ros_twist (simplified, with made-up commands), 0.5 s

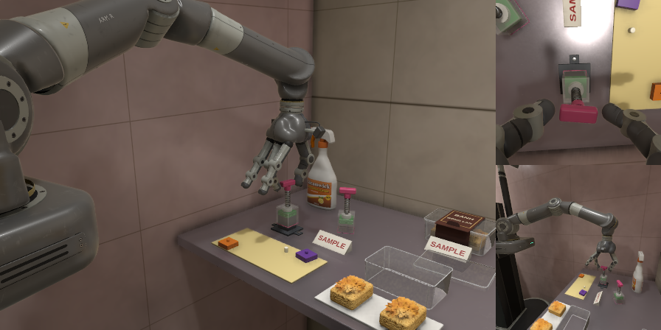R 763 -28 137, -5 2 -100, -95 32 6, 53, tips 0 -39 176, 30 110 168, 0 37 178, -30 113 167. Camera -133 -489 454, 81 53 -26, 54 -84 -2

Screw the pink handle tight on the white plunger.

twist: {linear: {x: -0.001, y: 0.001, z: 0.001}, angular: {x: 0.00, y: 0.00, z: 1.77}}
gripper: {position: 0.055}
thumb: {thumb_x: 0.000, thumb_y: 0.000, thumb_z: 0.000}
index: {index_x: 0.000, index_y: 0.014, index_z: -0.011}
middle: {middle_x: 0.000, middle_y: 0.000, middle_z: 0.000}
ring: {ring_x: 0.000, ring_y: 0.011, ring_z: -0.009}
